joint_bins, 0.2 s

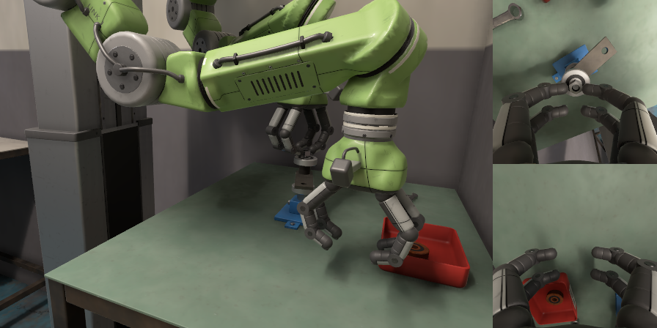R joints 5 -28 58 74 134 130 -32, 420 -229 49, 0 0 -100, -94 34 0, 46, tips 18 -31 130, 18 31 131, -18 31 131, -18 -31 130. L joints -39 -48 87 68 51 -135 138, 323 4 121, -1 0 -100, -66 -75 0, 18, tips 18 17 131, 18 -17 131, -18 -17 131, -18 17 131. Torso joints 807. Base. Camera 373 -645 260, -22 94 -25, 97 24 3

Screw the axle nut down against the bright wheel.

128 128 128 128 128 128 128 92 128 128 128 128 128 128 128 128 128 128 128 128 130 132 124 130 130 124 100 23 128 128 128 128 129 127 128 128 127 128 127 127 128 128 128 128
